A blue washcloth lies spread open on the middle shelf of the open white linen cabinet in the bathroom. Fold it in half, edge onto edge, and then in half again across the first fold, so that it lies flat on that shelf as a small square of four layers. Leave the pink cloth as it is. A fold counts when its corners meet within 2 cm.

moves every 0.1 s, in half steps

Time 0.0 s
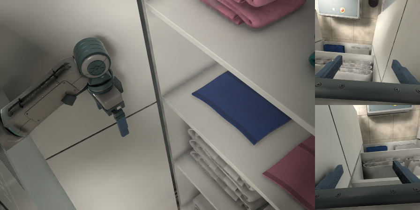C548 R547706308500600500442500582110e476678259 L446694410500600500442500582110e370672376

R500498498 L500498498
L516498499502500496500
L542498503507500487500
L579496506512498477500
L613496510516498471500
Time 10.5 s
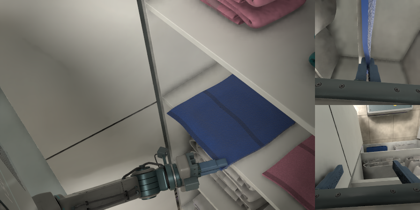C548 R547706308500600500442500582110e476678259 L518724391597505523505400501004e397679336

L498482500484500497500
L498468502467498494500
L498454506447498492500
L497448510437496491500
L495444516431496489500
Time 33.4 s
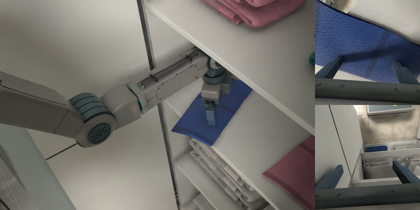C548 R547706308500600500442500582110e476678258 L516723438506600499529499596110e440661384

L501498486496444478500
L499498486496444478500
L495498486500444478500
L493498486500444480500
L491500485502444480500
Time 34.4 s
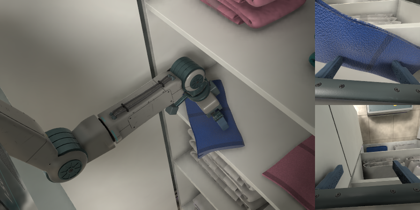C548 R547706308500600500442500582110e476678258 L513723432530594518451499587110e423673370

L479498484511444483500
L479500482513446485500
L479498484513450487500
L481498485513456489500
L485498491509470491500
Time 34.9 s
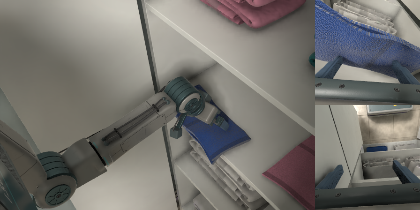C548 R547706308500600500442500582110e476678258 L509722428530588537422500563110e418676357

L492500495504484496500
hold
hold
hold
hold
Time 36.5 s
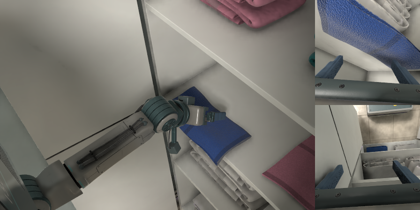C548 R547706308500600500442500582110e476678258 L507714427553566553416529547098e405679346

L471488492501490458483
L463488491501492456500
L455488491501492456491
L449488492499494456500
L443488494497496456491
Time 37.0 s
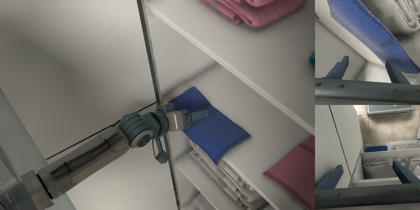C548 R547706308500600500442500582110e476678258 L499712425568547557427555541073e389679342

L441490494495498456500
L442490496493498456500
L446492498491498457500
L448496498489498459500
L446506498485498459500
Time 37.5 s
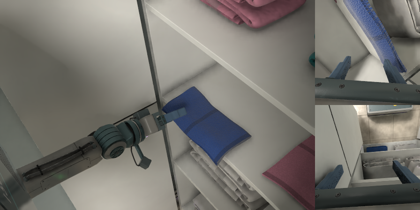C548 R547706308500600500442500582110e476678259 L487711425578527556448577536073e372677343

L444516500483496459497
L444524504479492459500
L446530506477488462500
L453532510477484464500
L459532511477480466500
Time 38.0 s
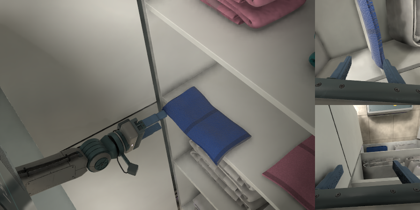C548 R547706308500600500442500582110e476678259 L476717426580513559471594519070e364675345

L469528516479476467500
L477526518480474469500
L488526523480472471500
L496526524480470473500
L502522522484474477500
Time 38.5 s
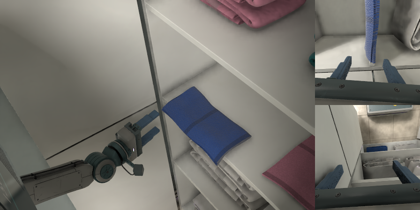C548 R547706308500600500442500582110e476678259 L472723430569506572491600501070e369676344

L503514518489480483500
L501508508493488490500
hold
hold
hold
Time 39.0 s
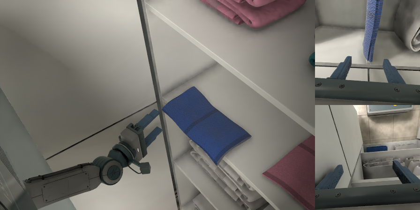C548 R547706308500600500442500582110e476678259 L472725432564505577497600496070e374677343

hold
L509500513
L522502526
L531504542
L536506545
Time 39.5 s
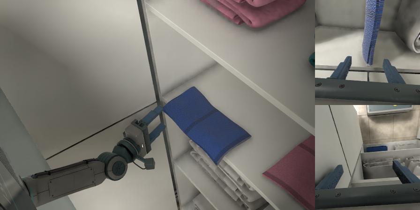C548 R547706308500600500442500582110e476678259 L476725437564505577497600496070e377678346

L533506544
L531504538500500500469
L520496525
L509490511500500500460
L500482500500500500460
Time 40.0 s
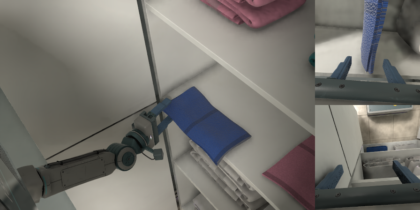C548 R547706308500600500442500582110e476678259 L481726443564505577497600496070e383679353

L498480496500500500460
L498484498500500500460
L498492498500500500475
hold
hold
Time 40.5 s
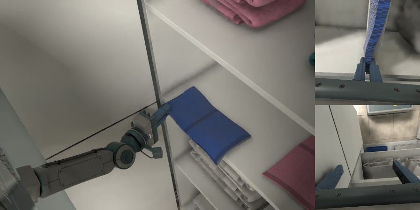C548 R547706308500600500442500582110e476678259 L481724443564505577497600496009e382679352

hold
hold
hold
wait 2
L500482498511500511500
L502466498522502524500
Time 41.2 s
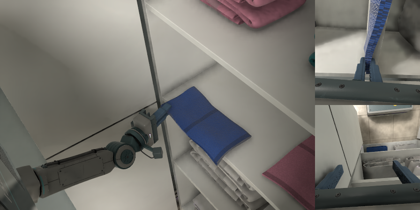C548 R547706308500600500442500582110e476678259 L481722443564505577494600499009e382679352

L506450494535502537500
L509442489542504545500
L513438485548504551500
L517438481548504553500
L522438478548504555500
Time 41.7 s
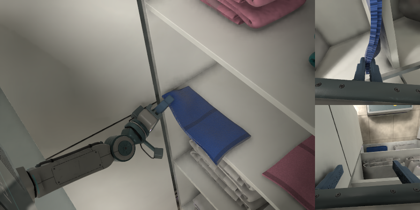C548 R547706308500600500442500582110e476678259 L483712441564503576464590527009e379678349

L528440474548502555500
L532442470548502555500
L537448465546502557500
L541454463546504557500
L543460461546504557500
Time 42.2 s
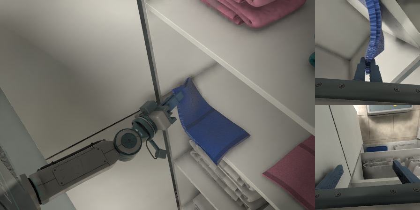C548 R547706308500600500442500582110e476678259 L492700434565504576433550555008e383679342

L547466458548504555500
L549472456548504555500
L551478454550504554500
L549486452550506552500
L548494450550508550500
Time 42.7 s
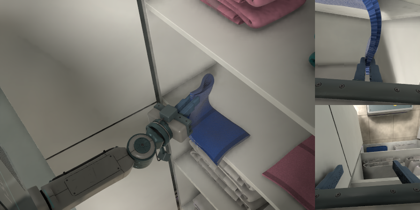C548 R547706308500600500442500582110e476678259 L502695425566503575425498566008e392678333

L546502450550510548500
L546508450552512548500
L542514451552514548500
L538516449552518546500
L534522447553520542500
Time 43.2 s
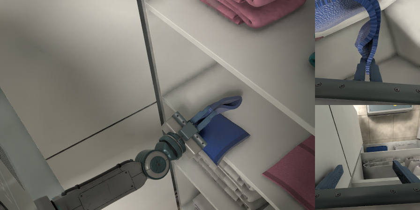C548 R547706308500600500442500582110e476678259 L512698414573500569441448562008e399677327

L528526444555524540500
L522534442555526538500
L512538445555526538500
L504542450555528536500
L497544454557528536500
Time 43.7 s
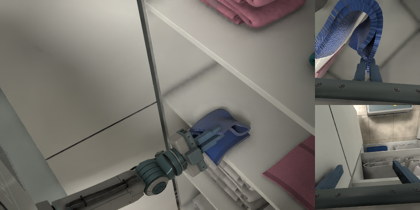C548 R547706308500600500442500582110e476678259 L516706403585497553471414542008e398677327

L489548459557530536500
L485550467555528538500
L484550475553526536500
L489542483544520531500
L491534489536514523512
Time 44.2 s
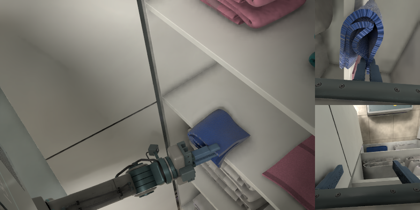C548 R547706308500600500442500582110e476678259 L514717397593503537500400508008e393678331

L495520492521508514500
hold
hold
hold
hold
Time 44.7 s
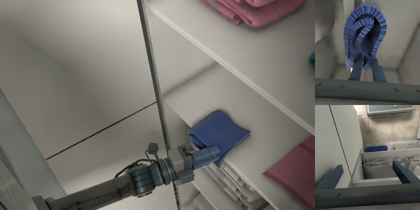C548 R547706308500600500442500582110e476678259 L513719396594505534505400502020e393678332

L498498500
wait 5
L475498484
L451500468
L432502451
L430500449
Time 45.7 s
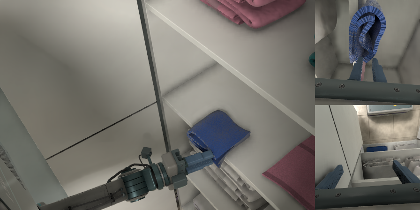C548 R547706308500600500442500582110e476678259 L507719392594505535505400502020e387677328

L449500464
hold
hold
L500498500
hold
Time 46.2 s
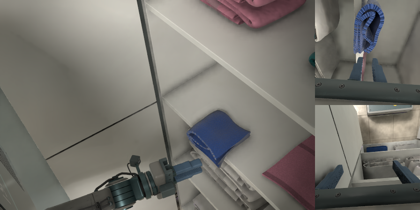C548 R547706308500600500442500582110e476678259 L501719388594505535505400502020e382676324

L498494498500502500494
L494478502498508506500
L493462509497514510487
L491450517495518516500
L493448519495522518500
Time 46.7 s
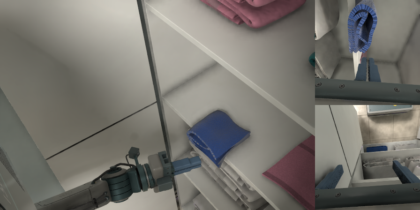C548 R547706308500600500442500582110e476678259 L501715388595510528510401503004e379676325

L498452520496522522495
L508464521494524529500
L520478525495520535500
L535492535495518540500
L549500542495514542500
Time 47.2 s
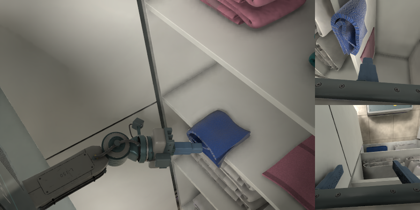C548 R547706308500600500442500582110e476678259 L503708393594531512531405503000e378677336

L558502550495512544500
L556504548497512542500
L545506539497510538500
L532514528498508530500
L521530516
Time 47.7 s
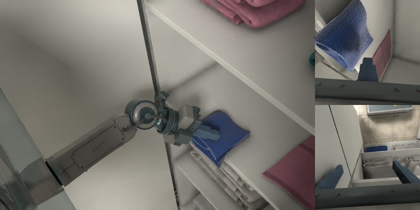C548 R547706308500600500442500582110e476678259 L514709403582558503558418502000e395679349

L513542509
L506544504
L502536502
L500532500
L504526506
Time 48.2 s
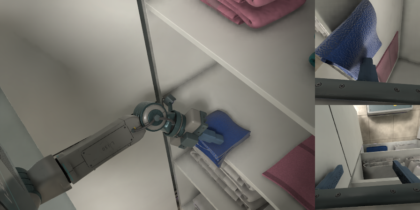C548 R547706308500600500442500582110e476678258 L516718404580560502560420501000e398679351

L515516517
L526506530
L535502539
L539500543
L537502543
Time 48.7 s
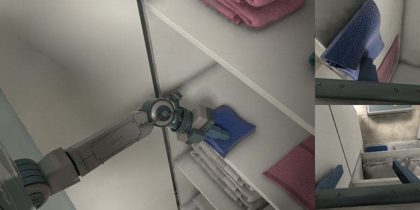C548 R547706308500600500442500582110e476678259 L522720410580560502560420501000e404679357

L531494536
L518474523
L503452516
L488432523
L477428536
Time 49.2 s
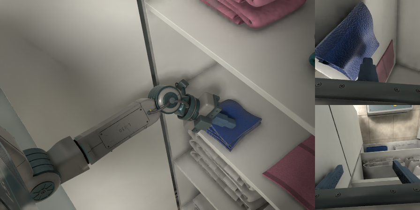C548 R547706308500600500442500582110e476678259 L525714416580560502560420501000e408678362

L471442544
L473464542
L482482529
hold
hold
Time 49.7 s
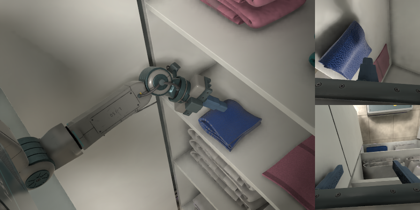C548 R547706308500600500442500582110e476678258 L521706424580560502560420501000e403677370

hold
hold
L492512507
L489528515
L489540515
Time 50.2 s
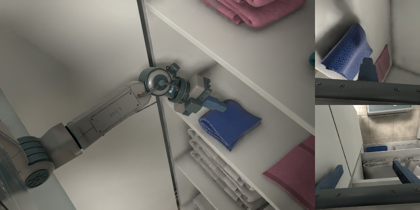C548 R547706308500600500442500582110e476678258 L520708425580560502560420501000e403677370

L495540508
L498538500
L500536496
L500530496
L500518496
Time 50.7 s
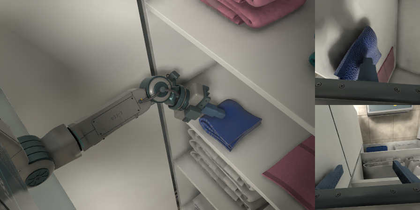C548 R547706308500600500442500582110e476678258 L520717426580560502560420501000e403677370

L498492496
L494464494500500500510
L477440484500502500509
L456432471500502500526
L433440457
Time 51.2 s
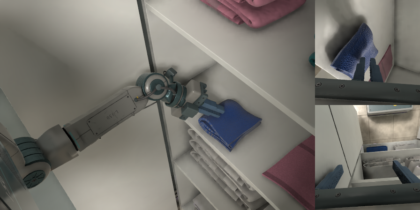C548 R547706308500600500442500582110e476678258 L517710424580560502560420501010e399677369

L418454446500500500540
L409466441500500500540
L409474439500500500540
L418480446500500500540
L432486455500500500540
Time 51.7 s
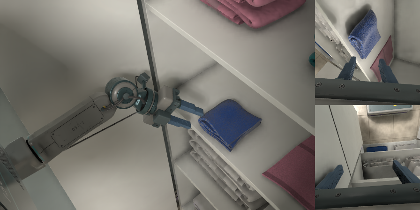C548 R547706308500600500442500582110e476678258 L499703412580560502560420501048e379677362

L458492471498500500540
L479496486500500500540
L496498494500500500540
L500498498500500500522
hold
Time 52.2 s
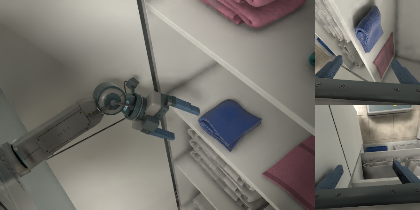C548 R547706308500600500442500582110e476678259 L494702408580560502560420501110e373676359

hold
hold
L513492513500500498460
L528488528500500500460
L543486543500500500460
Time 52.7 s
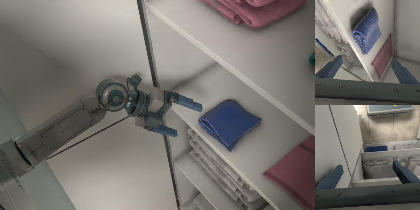C548 R547706308500600500442500582110e476678259 L496701411580560502560420501110e375677361

L550490546
L554496548
L558502550500500500460
L562522549500500500460
L562542549502500500460
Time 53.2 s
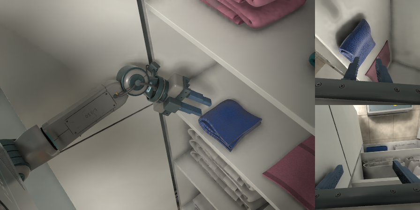C548 R547706308500600500442500582110e476678259 L509703422580560501560420502025e389677369

L545554537502500500465
L526554522
L509550507
L500546500
L498540498
